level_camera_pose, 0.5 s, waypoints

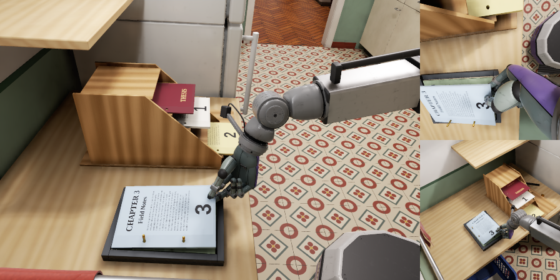R 28 516 457, -67 46 -59, 30 89 35, 3, tips 13 41 120, 24 60 122, 7 57 123, -8 29 64, -17 31 56. Base. Camera 576, 3 62 79, 100 -4 0
R507629364433546441530589535003t500500500i500500500m500500500r500500500l500500500 B500500500

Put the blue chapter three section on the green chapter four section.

R510629364433547442530588536007t500498500i500503501m500503500r500500501l500500501
